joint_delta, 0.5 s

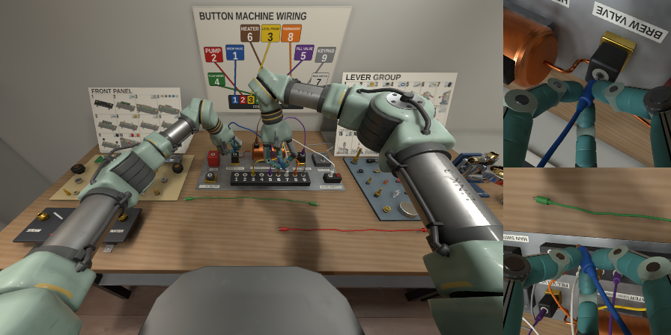R joints 100 11 -96 69 -131 136 128, 545 -98 164, -15 -25 -96, 50 81 -30, 9, tips 0 -14 144, 10 7 145, -9 7 145. L joints 76 15 -63 54 -133 84 143, 729 74 89, 36 -35 -87, -61 62 -50, 9, tips 0 14 144, 10 -7 145, -10 -7 144. Torso joints 308. Base. Head 0 42. Camera 111 0 548, 73 0 -68, 0 -100 0

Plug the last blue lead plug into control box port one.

R500498499496500499497491t500503499i483495490m516497492 L486495502488499482497491t500496498i484504491m515503492 B500500500 E500500
